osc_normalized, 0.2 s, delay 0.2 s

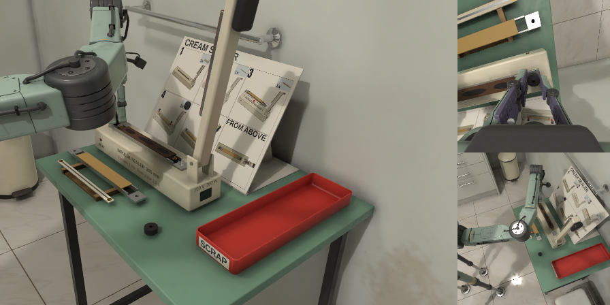R 784 -70 101, 0 0 -100, 62 79 0, 23. Base. Camera 11 -690 477, 83 33 -44, 39 -92 5

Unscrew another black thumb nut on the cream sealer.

[0.000, 0.000, 0.000, -0.003, -0.002, 0.602, 0.78, 0.000, 0.000, 0.000]
